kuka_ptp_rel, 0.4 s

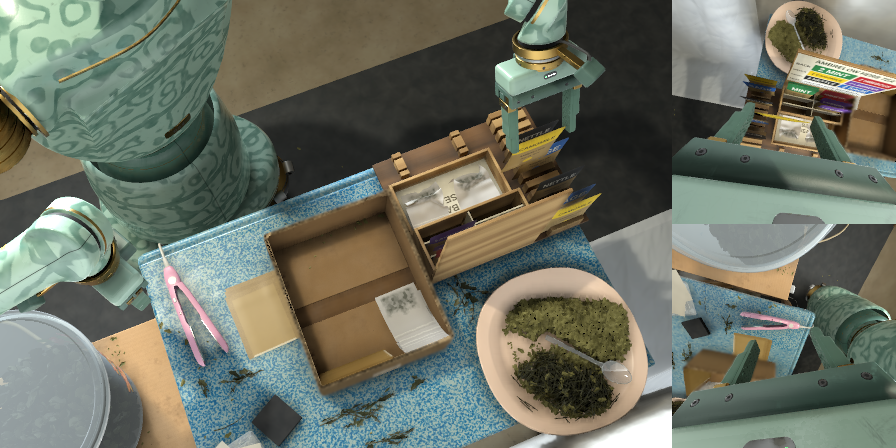R joints 120 64 -78 135 -114 129 -67, 394 -252 214, -6 0 -100, -100 -8 5, 72. L joints 104 54 -62 91 113 -102 42, 670 306 240, 45 -20 -87, -41 -91 0, 79. Torso joints 139. Base. Camera 795 -219 1147, -25 23 -94, 72 69 -2

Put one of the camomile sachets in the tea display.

R: PTP_REL {A1 0.02, A2 -0.07, A3 0.03, A4 0.02, A5 0.02, A6 0.03, A7 0.08}
L: PTP_REL {A1 -0.84, A2 -10.27, A3 -2.30, A4 -6.23, A5 -5.69, A6 2.03, A7 2.46}
L: GRIP(76.5)
